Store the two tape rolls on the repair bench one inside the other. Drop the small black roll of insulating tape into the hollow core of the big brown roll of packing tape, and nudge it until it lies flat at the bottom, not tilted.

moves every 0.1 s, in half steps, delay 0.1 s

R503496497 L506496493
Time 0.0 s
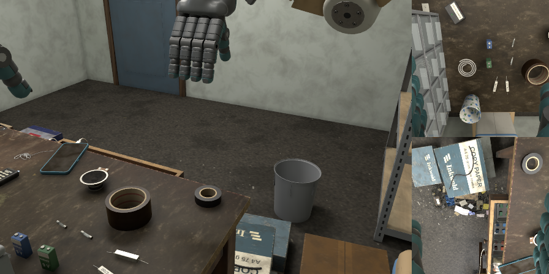C527 R503555458499600500455500411156t500404681i543593684m514593684r486593684l457593684e576518428 L416545365500600500545500589156t500597680i543407683m514407683r486407683l457407683e477491308

R502502492500502502500t500506500i500494500m500494500r500494500l500494500 L505496495
R502510484497504505500t500511500i500489500m500489500r500489500l500489500
R503522472494508509500t500511500i500489500m500489500r500489500l500489500
R506534462489514512500t500510499i500489500m500489500r500489500l500489500
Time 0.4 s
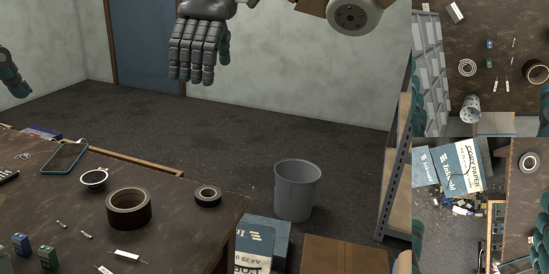C527 R503558456496600498452496412146t500412681i543584684m514584684r486584684l457584684e579520427 L416545365500600500545500589156t500597680i543407683m514407683r486407683l457407683e477491308

R506542454484518512500t500509499i500489500m500489500r500489500l500489500
R506546452481520512500t500510499i500489499m500489499r500489499l500489499
R504544453477522509500t500510499i500490499m500490499r500490499l500490499
R503544455478522507500t500510500i500489500m500489500r500489500l500489500
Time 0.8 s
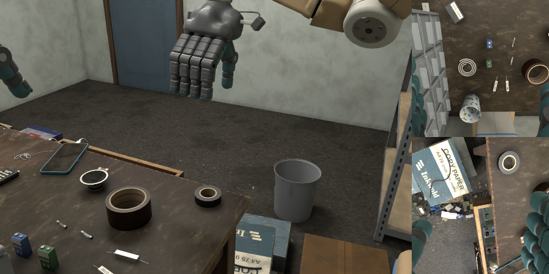C527 R504568447488598487442482420125t500421681i543572684m514572684r486572684l457572684e585524424 L416545365500600500545500589156t500597680i543407683m514407683r486407683l457407683e477491308

R502540459478522505500t500511500i500488500m500488500r500488500l500488500
R504538460478522505500t500511500i500488500m500488500r500488500l500488500
R506536462477524502500t500511500i500488500m500488500r500488500l500488500
R505534464477524502500t500511500i500495500m500495500r500495500l500495500
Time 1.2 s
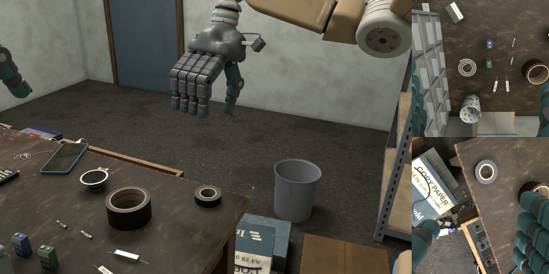C527 R504577438481595474431468436101t500432681i543559684m514559684r486559684l457559684e590528420 L416545365500600500545500589156t500597680i543407683m514407683r486407683l457407683e477490308

R503532466477522502500t500511500i500495500m500495500r500495500l500495500
R505532466479522501500t500502500i500499500m500499500r500499500l500499500
R505530466480522499500t500508500i500494500m500494500r500494500l500494500
R505530466478524498500t500503500i500497500m500497500r500497500l500497500
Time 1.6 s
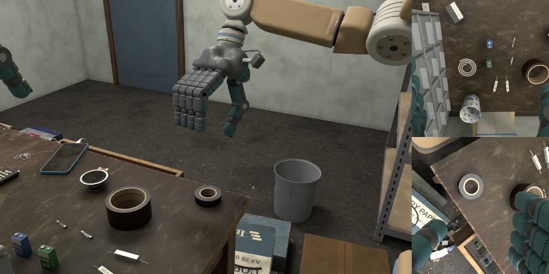C527 R504585431475589462421458455088t500441681i543554684m514554684r486554684l457554684e594531417 L416545365500600500545500589156t500597680i543407683m514407683r486407683l457407683e477490308

R504528468478524496500t500504500
R504528470480522497500t500505500i500498500m500498500r500498500l500498500
R502528469480522497500t500512499i500495500m500495500r500495500l500495500
R504528470478524496500t500502500i500499500m500499500r500499500l500499500
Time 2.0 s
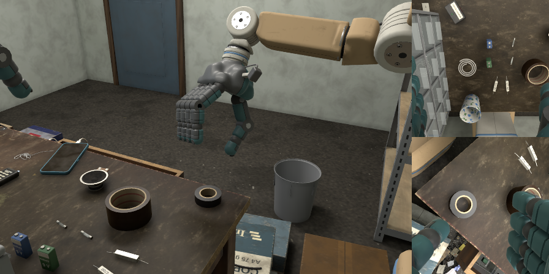C527 R504592425469582453414454477080t500445681i543551684m514551684r486551684l457551684e597534414 L416545365500600500545500589156t500597680i543407683m514407683r486407683l457407683e477490308

R504526470478524496500t500499500i500501500m500501500r500501500l500501500
R504526470479524495500
R503526472481522495500
R503526472481522495500
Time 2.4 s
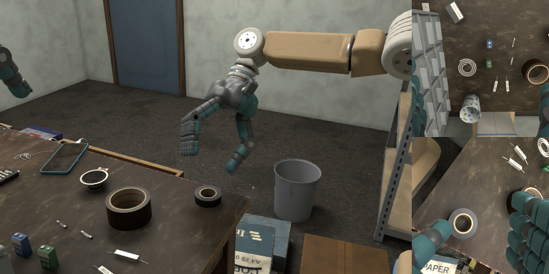C527 R504599418462575445410456501078t500447681i543550684m514550684r486550684l457550684e599536410 L416545365500600500545500589156t500597680i543407683m514407683r486407683l457407683e477490308

R503524472481522493500
R504520476483520494500
R503514482486514497500
R502510486490510498500
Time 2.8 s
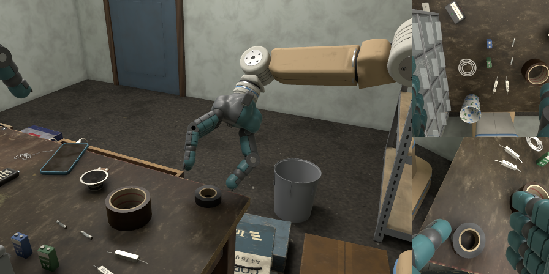C527 R505604413457569442410461521079t500446681i543551684m514551684r486551684l457551684e600538406 L416545365500600500545500589156t500597680i543407683m514407683r486407683l457407683e477490308

R501504490494506499500
hold
R503496497
hold
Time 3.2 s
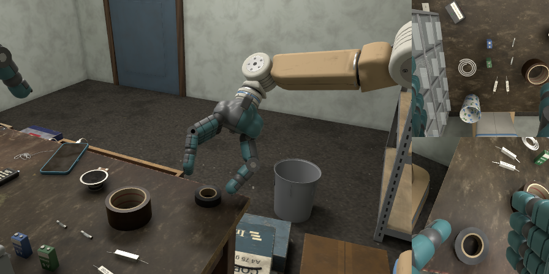C527 R504606412455567440411463526079t500446681i543551684m514551684r486551684l457551684e600539405 L416545365500600500545500589156t500597680i543407683m514407683r486407683l457407683e477490308

hold
hold
hold
R501494496 L503496495
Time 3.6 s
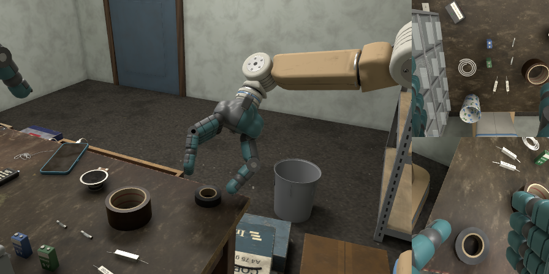C527 R505606412455567441411463525079t500446681i543551684m514551684r486551684l457551684e601539405 L416545365500600500545500589156t500597680i543407683m514407683r486407683l457407683e477490308

R501492494
hold
hold
hold
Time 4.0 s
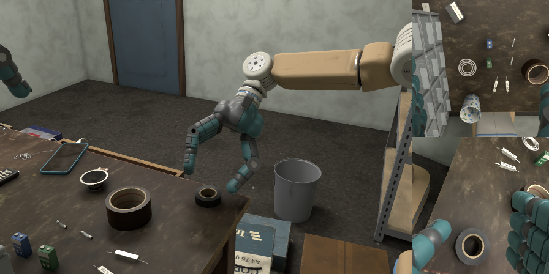C527 R505605412455567441411463525079t500446681i543551684m514551684r486551684l457551684e601539405 L416545365500600500545500589156t500597680i543407683m514407683r486407683l457407683e477490308

R497512497t500501500i500499500m500499500r500499500l500499500
R493528496t500505500i500498500m500498500r500498500l500498500
R495532497i500496500m500496500r500496500l500496500
R498526500t500506500i500497500m500497500r500497500l500497500
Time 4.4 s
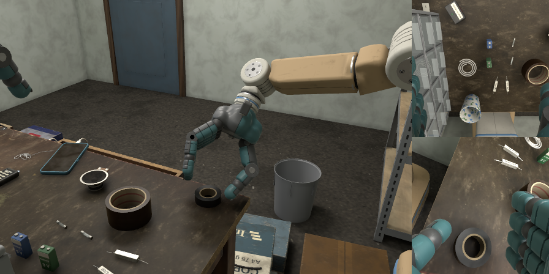C527 R504610411455567440411463525077t500447681i543550684m514550684r486550684l457550684e599539404 L416545365500600500545500589156t500597680i543407683m514407683r486407683l457407683e477490308

R500520498t500502500
R501514496t500501500
Rt500509498i500495499m500495499r500495499l500495499
R502498499t500502500i500498500m500498500r500498500l500498500
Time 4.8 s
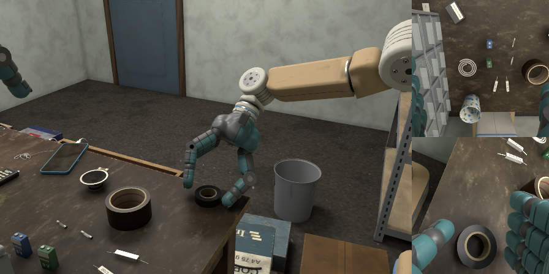C527 R503614411455567440411463525071t500450681i543548684m514548684r486548684l457548684e596539404 L416545365500600500545500589156t500597680i543407683m514407683r486407683l457407683e477490308

Rt500503500
R502498499t500509499i500496500m500496500r500496500l500496500
R500498498t500503500i500495500m500495500r500495500l500495500
Rt500507499i500497500m500497500r500497500l500497500
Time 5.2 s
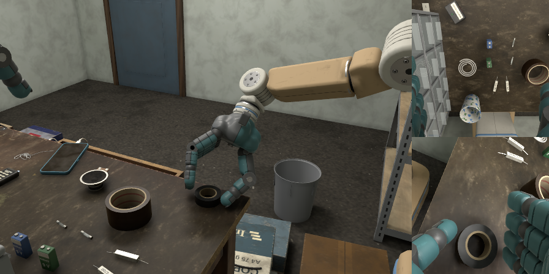C527 R504615412455567441411463525062t500456680i543544683m514544683r486544683l457544683e596539404 L416545365500600500545500589156t500597680i543407683m514407683r486407683l457407683e477490308

Rt500499500
Ri500499500m500499500r500499500l500499500
Rt500501501i500497500m500497500r500497500l500497500
Rt500502500i500499500m500499500r500499500l500499500
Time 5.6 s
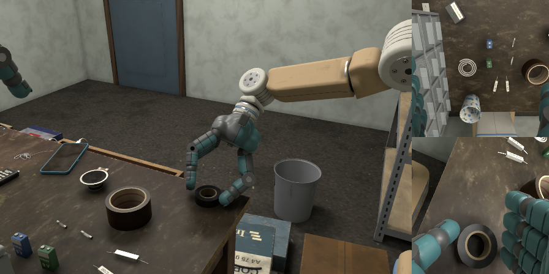C527 R503615412455567441411463525058t500458680i543542683m514542683r486542683l457542683e595539404 L416545365500600500545500589156t500597680i543407683m514407683r486407683l457407683e477490308

R501498496t500508499i500498500m500498500r500498500l500498500
Rt500501500i500499500m500499500r500499500l500499500
Rt500505500i500497500m500497500r500497500l500497500
Rt500498501i500498500m500498500r500498500l500498500
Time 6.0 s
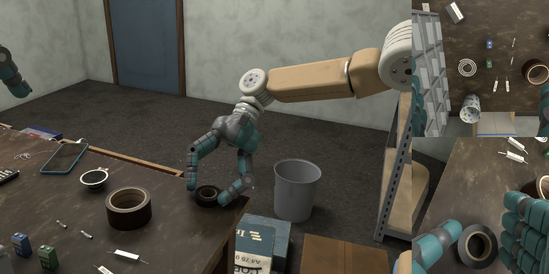C527 R503615411455567441411463525053t500461680i543540683m514540683r486540683l457540683e595539404 L416545365500600500545500589156t500597680i543407683m514407683r486407683l457407683e477490308

Rt500503500
Rt500509498i500496499m500496499r500496499l500496499
R502498499t500501500i500499500m500499500r500499500l500499500
Rt500505499i500497500m500497500r500497500l500497500
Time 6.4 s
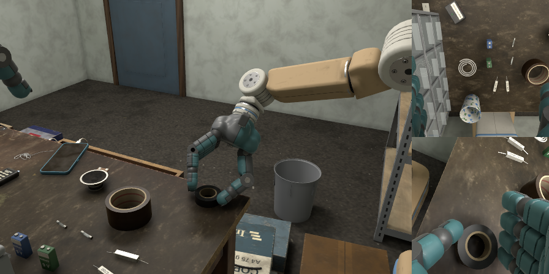C527 R503615412455567441411463525047t500464680i543537683m514537683r486537683l457537683e595539404 L416545365500600500545500589156t500597680i543407683m514407683r486407683l457407683e477490308

R500496498t500504500i500497500m500497500r500497500l500497500
Rt500506499
Rt500511497i500495499m500495499r500495499l500495499
R501498496t500512497i500495499m500495499r500495499l500495499
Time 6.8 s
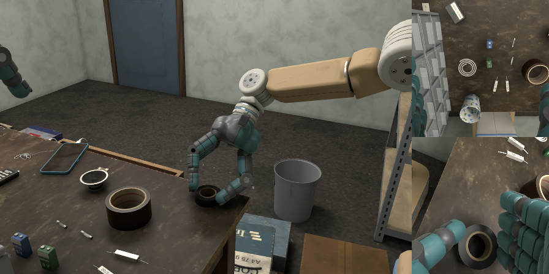C527 R503615412455567441411463525043t500466679i543535683m514535683r486535683l457535683e595539404 L416545365500600500545500589156t500597680i543407683m514407683r486407683l457407683e477490308

Rt500512497i500494499m500494499r500494499l500493499
Rt500509498l500494499
Rt500507498l500495499
R502498499t500506499i500496499m500496499r500496499
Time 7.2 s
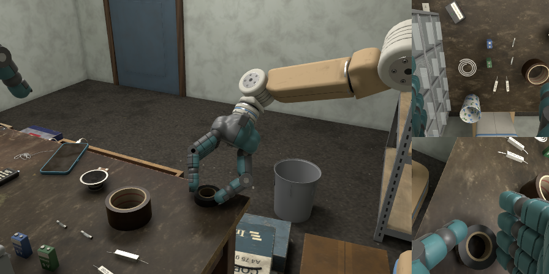C527 R503615412455567441411463525040t500469679i543534683m514534683r486534683l457534683e595539404 L416545365500600500545500589156t500597680i543407683m514407683r486407683l457407683e477490308

R502496499t500505499l500496499
R503490497i500497500m500497500r500497500l500497500
R499478496t500505499
R491462494i500497500m500497500r500497500l500497500
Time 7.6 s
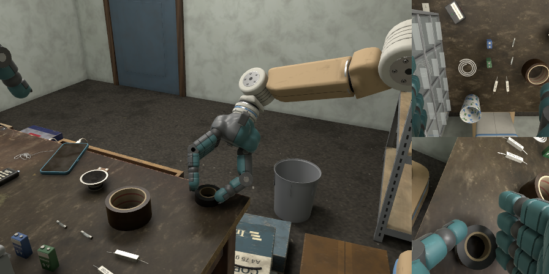C527 R503614412455567441411463525038t500470679i543533683m514533683r486533683l457533683e595539404 L415545365500600500545500589156t500597680i543407683m514407683r486407683l457407683e477490308

R478448488t500501500i500498500m500498500r500498500l500498500
R454438478t500493502i500500501m500500501r500500501l500500501
R431438470500500500500t500493502
R423450470
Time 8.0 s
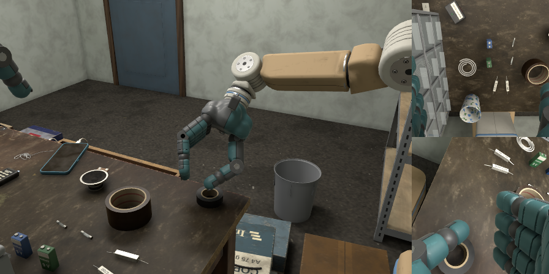C527 R493602408455567441411463526037t500469679i543531684m514531684r486531684l457531684e592539403 L416545365500600500545500589156t500597680i543407683m514407683r486407683l457407683e477490308

R454474480
hold
hold
R510486501500500500500t500498500i500502499m500502499r500502499l500502499
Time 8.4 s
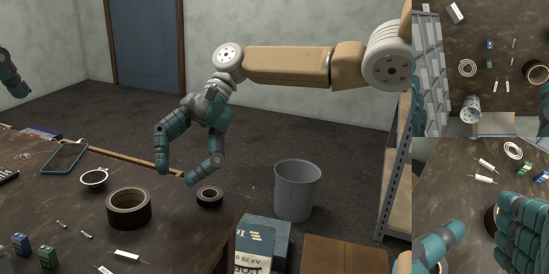C527 R487599406456567441411463525040t500466680i543532684m514532684r486532684l457532684e588539403 L415545365500600500545500589156t500597680i543407683m514407683r486407683l457407683e477490308

R518476503t500492500i500507499m500507499r500507499l500507499
R535478507t500487500i500513500m500513500r500513500l500513500
R551488511t500483500i500517500m500517500r500517500l500517500
R556500514t500484500i500514500m500514500r500514500l500514500
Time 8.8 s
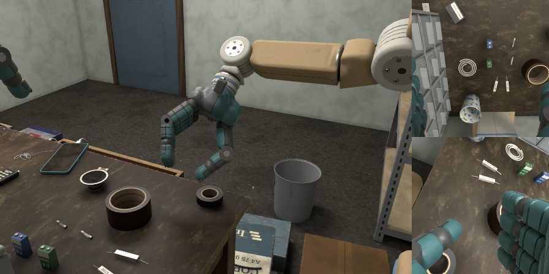C527 R494595408456567441411463525060t500457680i543542684m514542684r486542684l457542684e595539404 L415545365500600500545500589156t500597680i543407683m514407683r486407683l457407683e477490308

R554510516500500502500
R545520511t500493500
R531526506
R518524503
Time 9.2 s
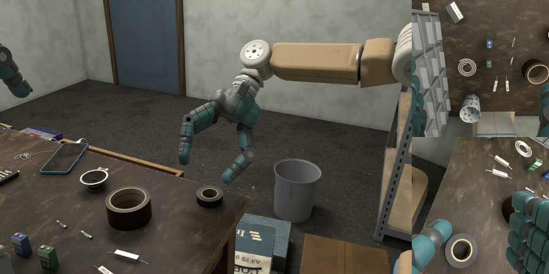C527 R503599411455567441411462525078t500447680i543551683m514551683r486551683l457551683e602539405 L416545365500600500545500589156t500597680i543407683m514407683r486407683l457407683e477490308

R508518500
hold
hold
R501496496
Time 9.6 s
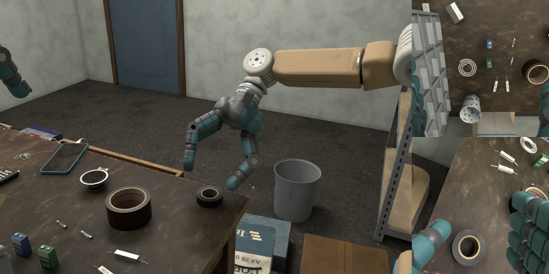C527 R505603411455567441411463526079t500446680i543551683m514551683r486551683l457551683e602539405 L415545365500600500545500589156t500597680i543407683m514407683r486407683l457407683e477490308

hold
hold
hold
R500518498t500501500i500499500m500499500r500499500l500499500
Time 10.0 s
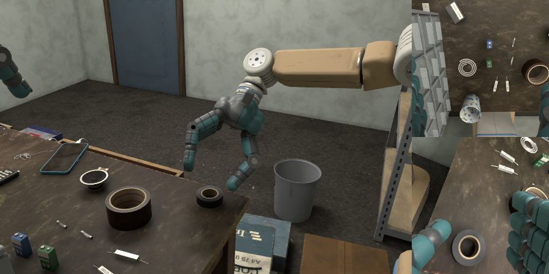C527 R505603411455567441411463526079t500446680i543551683m514551683r486551683l457551683e602539405 L416545365500600500545500589156t500597680i543407683m514407683r486407683l457407683e477490308

R499538498t500505500i500498500m500498500r500498500l500498500
R499544498i500495500m500495500r500495500l500495500
R500536500t500506499i500497500m500497500r500497500l500497500
R502526499t500502500
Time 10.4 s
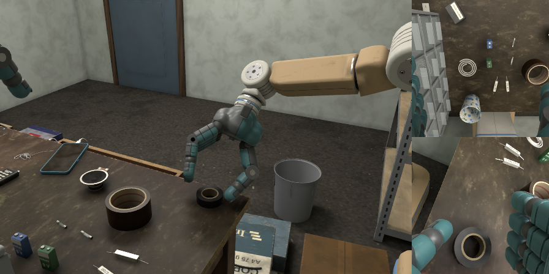C527 R504611411455567440411463525074t500449680i543548683m514548683r486548683l457548683e599540404 L415545365500600500545500589156t500597680i543407683m514407683r486407683l457407683e477490308

R503516497
R503508497t500508499i500496500m500496500r500496500l500496500
Rt500502500i500498500m500498500r500498500l500498500
Rt500504500
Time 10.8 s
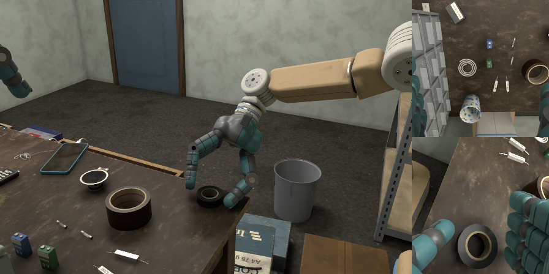C527 R504615411455567441411463525068t500452680i543546683m514546683r486546683l457546683e597540404 L416545365500600500545500589156t500597680i543407683m514407683r486407683l457407683e477490308

Rt500510499i500495500m500495500r500495500l500495500 L503496495
Rt500503500
R500498498t500500501i500499500m500499500r500499500l500499500
Rt500506500i500497500m500497500r500497500l500497500
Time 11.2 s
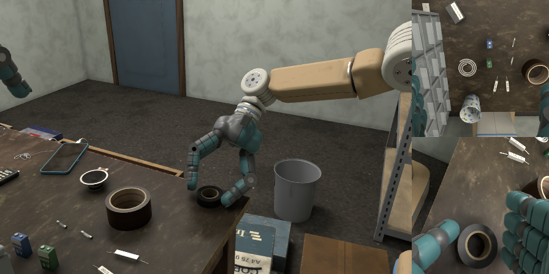C527 R504615411455567441411463525059t500458680i543542683m514542683r486542683l457542683e597540403 L415545365500600500545500589156t500597680i543407683m514407683r486407683l457407683e477490308

Rt500499501i500498500m500498500r500498500l500498500
Ri500498500m500498500r500498500l500498500
Rt500501500i500496500m500496500r500496500l500496500
Rt500504500i500499500m500499500r500499500l500499500
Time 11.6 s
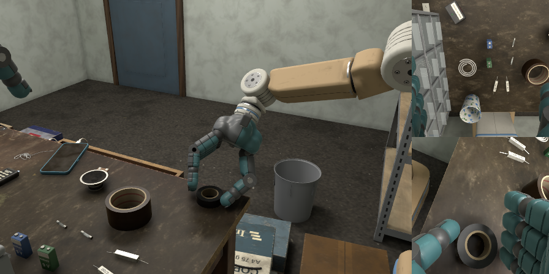C527 R504615411455567441411463525057t500458680i543541683m514541683r486541683l457541683e596540404 L415545365500600500545500589156t500597680i543407683m514407683r486407683l457407683e477490308

Rt500502500i500498500m500498500r500498500l500498500
Rt500503500i500499500m500499500r500499500l500499500
R503498497t500508498i500496499m500496499r500496499l500496499
Rt500503500i500495500m500495500r500495500l500495500
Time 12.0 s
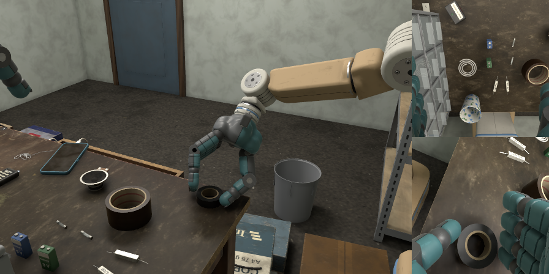C527 R504615411455567441411463525053t500460680i543539684m514539684r486539684l457539684e596540404 L415545365500600500545500589156t500597680i543407683m514407683r486407683l457407683e477490308

R500498498t500506499i500497500m500497500r500497500l500497500
Rt500499500
Rt500500501
R501498496t500507498i500497499m500497499r500497499l500497499
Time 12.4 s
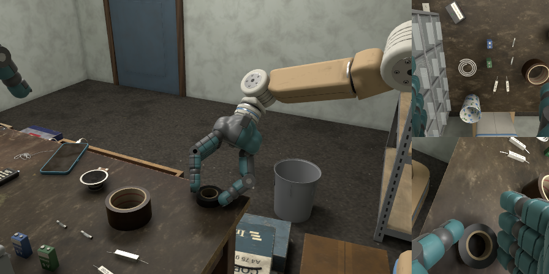C527 R504615411455567441411463525046t500464680i543535683m514535683r486535683l457535683e596540404 L415545365500600500545500589156t500597680i543407683m514407683r486407683l457407683e477490308

Rt500515496i500493499m500493499r500493499l500493499
Rt500520494i500492498m500492498r500492498l500492498
Rt500516496
Ri500493499m500493499r500493499l500493499
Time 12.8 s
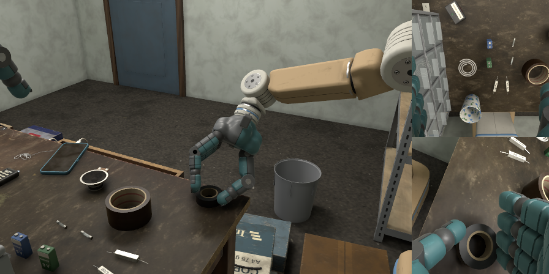C527 R504616411455567441411463525041t500467679i543534683m514534683r486534683l457534683e596540403 L415545365500600500545500589156t500597680i543407683m514407683r486407683l457407683e477490308

Rt500513497i500494499m500494499r500494499
Rt500512497l500494499
Rt500511498
R500492498t500510498i500495499m500495499r500495499l500495499
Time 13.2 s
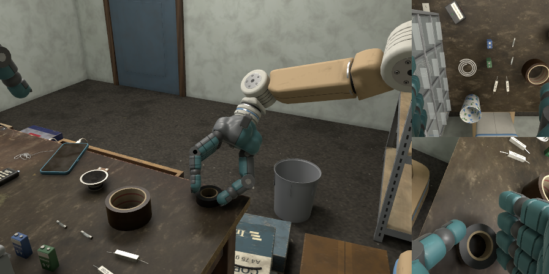C527 R504616411455567441411462525041t500467679i543534683m514534683r486534683l457534683e596540403 L415545365500600500545500589156t500597680i543407683m514407683r486407683l457407683e477490308

R500484498t500509498
R495468495
R486452492i500496499m500496499r500496499
R465442485t500509498
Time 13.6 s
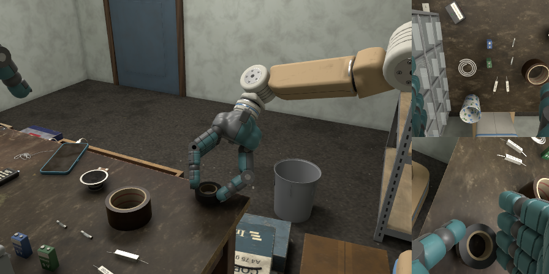C527 R503611411455567441411463526042t500466679i543534683m514534683r486534683l457534683e597540404 L415545365500600500545500589156t500597680i543407683m514407683r486407683l457407683e477490308

R438438476
R417440468498500500500
R410454464l500496499
R406468463
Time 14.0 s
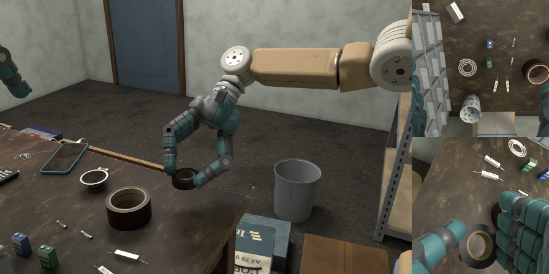C527 R489600406455567441411463526042t500466679i543534683m514534683r486534683l457534683e591539403 L415545365500600500545500589156t500597680i543407683m514407683r486407683l457407683e477490308

R404478463
R412490465
R425502470
R444510477
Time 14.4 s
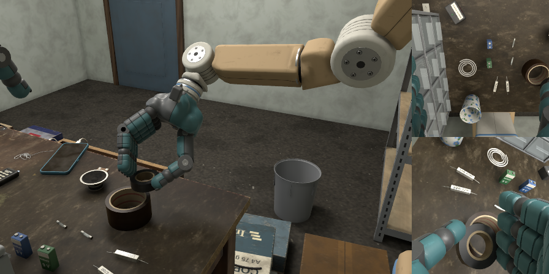C527 R468597400456567440410464526042t500466679i543534683m514534683r486534683l457534683e572536400 L415545365500600500545500589156t500597680i543407683m514407683r486407683l457407683e477490308

R465516485
R486516492
R499506496
hold
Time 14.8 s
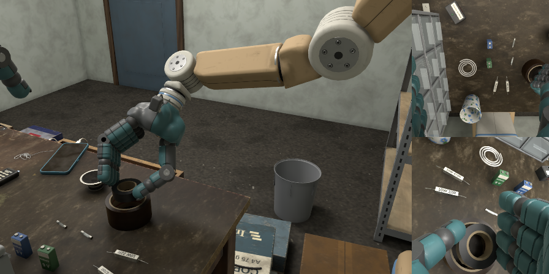C527 R461601397456567440410464526042t500466679i543534683m514534683r486534683l457534683e562533399 L415545365500600500545500589156t500597680i543407683m514407683r486407683l457407683e477491308

R503494497
hold
R501500496
R501506494
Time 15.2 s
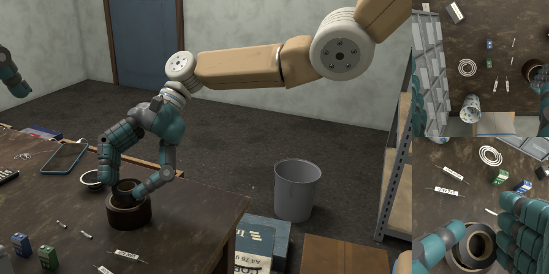C527 R461601397455567440411463526042t500466679i543534683m514534683r486534683l457534683e562533399 L415545365500600500545500589156t500597680i543407683m514407683r486407683l457407683e477490308

R501508494
R501506496
R503502497t500504500i500498500m500498500r500498500l500498500
R503498497t500501500i500501500m500501500r500501500l500501500
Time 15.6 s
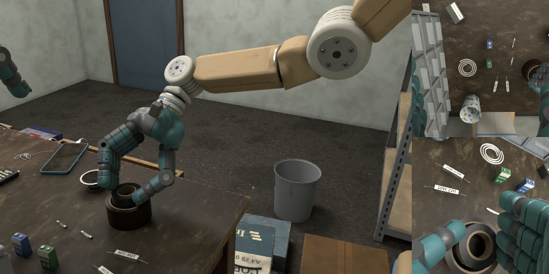C527 R461603397455567440411463526042t500466679i543534683m514534683r486534683l457534683e561532399 L415545365500600500545500589156t500597680i543407683m514407683r486407683l457407683e477490308

Rt500499500
Rt500499500i500502500m500502500r500502500l500502500
Ri500500499m500500499r500500499
Ri500499500m500499500r500499500
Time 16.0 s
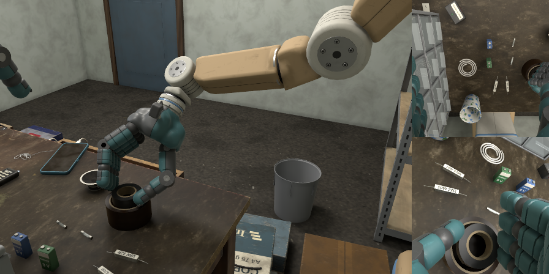C527 R461604397455567440411463526046t500464680i543536683m514536683r486536683l457536683e561532399 L415545365500600500545500589156t500597680i543407683m514407683r486407683l457407683e477490308

Rt500496500i500502500m500502500r500502500l500504500
R503494497t500496499
R503488497t500493499i500504500m500504500r500504500l500507500
R503478497t500493500i500504500m500504500r500504500l500505500
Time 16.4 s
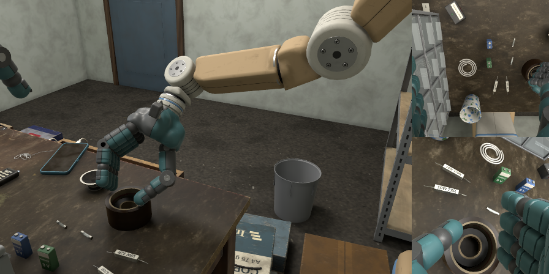C527 R461603397455567440411463526050t500462680i543537683m514537683r486537683l457537683e561532399 L415545365500600500545500589156t500597680i543407683m514407683r486407683l457407683e477490308

R505460497i500504500m500504500r500504500
R509440498t500494501i500505500m500505500r500505500l500505500
R516424500t500494500i500505500m500505500r500505500l500505500
R529414501t500493500i500506500m500506500r500506500l500506500
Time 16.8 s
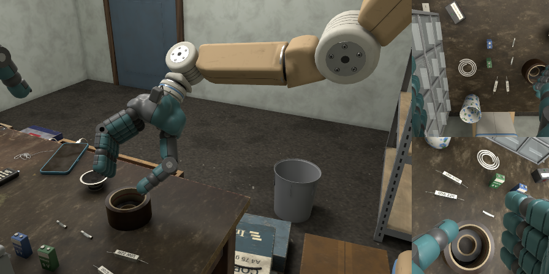C527 R462594397455567441411463526061t500456680i543542683m514542683r486542683l457542683e565534399 L415545365500600500545500589156t500597680i543407683m514407683r486407683l457407683e477490308

R534420503
R534436503t500493500i500505500m500505500r500505500l500505500
R527460501
R513482499
